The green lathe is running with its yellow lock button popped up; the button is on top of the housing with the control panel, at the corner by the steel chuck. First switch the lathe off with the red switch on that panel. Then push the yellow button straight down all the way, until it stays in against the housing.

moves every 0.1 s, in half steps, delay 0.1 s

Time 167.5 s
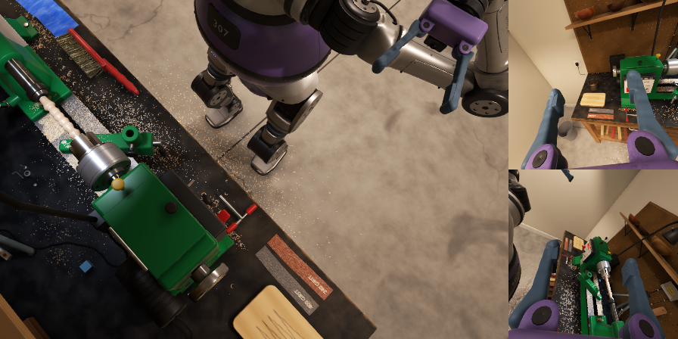C574 R455627404546516413421462451100e390688459 L564627316447520417415497553100e636682347

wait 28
L497502499502500499460
L486514489505504496460
L470530478509510491460
L454548466516514486460
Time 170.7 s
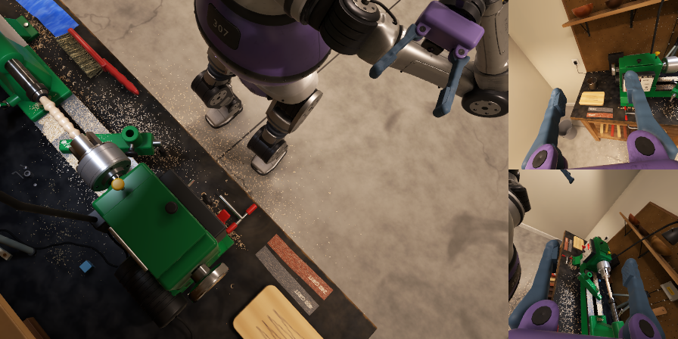C574 R455627404546515413421462451100e390688459 L562629315446523419417498555083e636682347

L441560459518516483460
L437564454517518484460
L436566457516518486460
L437568459514516487469
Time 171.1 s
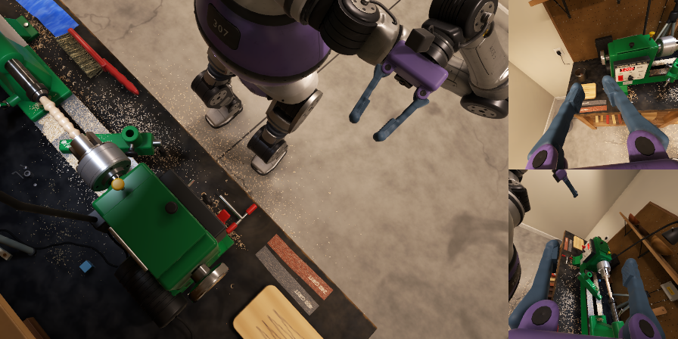C574 R455627404546516413421462451100e390688459 L549642305440540431424499565017e636680345

L438570460512514488500
L439572462510514489500
L440572466508514490500
L441574468507512492500
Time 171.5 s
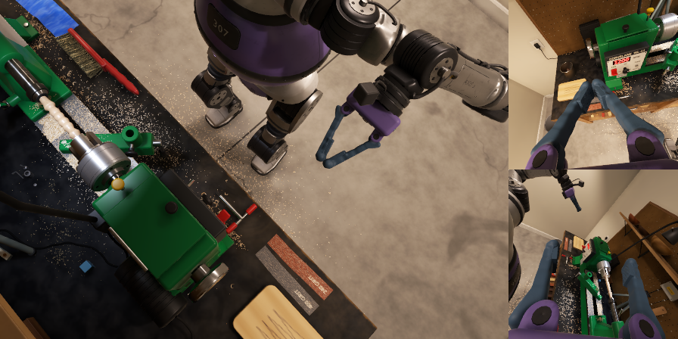C574 R455627404546516413421462452100e389688459 L536658296437552442432500573000e635676342

L441576472506512493500e485486472
L442580478504512494500e482488471
L442580485504510494500e481488469
L446582492504510494500e479484464
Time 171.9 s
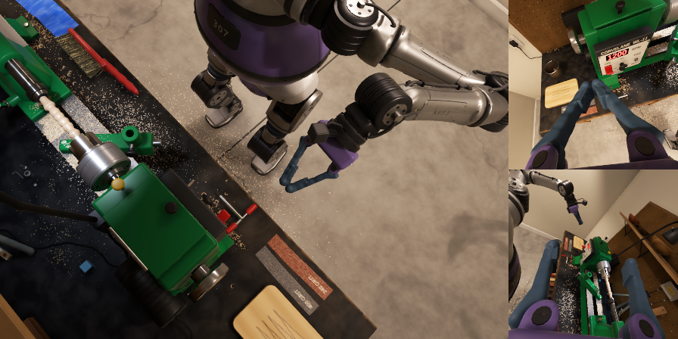C574 R455627404546516413421462451100e389688459 L523675290436558450439500579000e632673336

L446584498504510494500e477488460
L454576506504510494500
L463564510504510494500
L475548512504506494500
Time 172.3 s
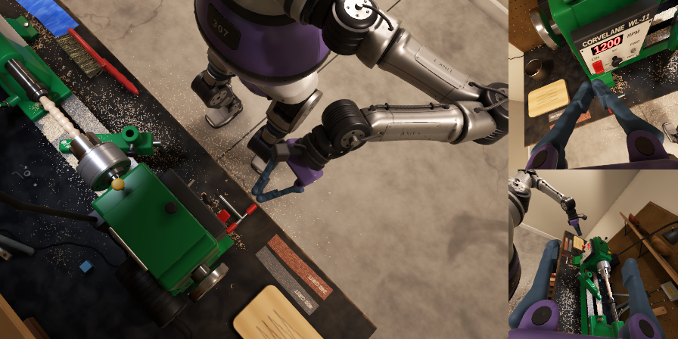C574 R455627404546516413421462451100e389687459 L512693291435563457445500583000e627670328

L483532510503504497500
L493518508
L499506503502502499500
hold
